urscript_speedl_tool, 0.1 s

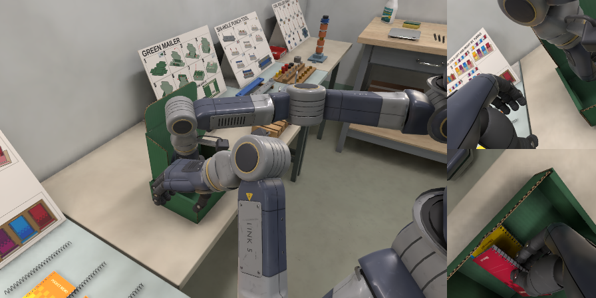R -60 540 643, 28 64 72, -35 76 -54, 1, tips 15 37 124, 21 53 126, 4 53 125, -12 53 122, -28 50 109. L -81 438 428, -22 97 11, 87 24 -43, 47, tips 15 -16 124, 21 -77 125, 4 -77 125, -12 -78 121, -27 -80 110. Base. Camera 1402, 0 59 81, 100 0 0

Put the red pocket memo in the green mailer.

speedl(in_tool([0.009, 0.000, 0.014, 0.00, 0.00, 0.00]), a=5) # right
rq_move(255) # right
set_thumb([0.000, 0.000, 0.000]) # right
set_index([0.000, 0.000, 0.000]) # right
set_middle([0.000, 0.000, 0.000]) # right
set_ring([0.000, 0.000, 0.000]) # right
set_little([0.000, 0.000, 0.000]) # right
speedl(in_tool([0.000, 0.000, 0.000, 0.00, 0.00, 0.00]), a=5) # left
rq_move(131) # left
set_thumb([0.000, 0.000, 0.000]) # left
set_index([0.000, 0.000, 0.000]) # left
set_middle([0.000, 0.000, 0.000]) # left
set_ring([0.000, 0.000, 0.000]) # left
set_little([0.000, 0.000, 0.000]) # left
set_base([0.000, 0.000, 0.00])
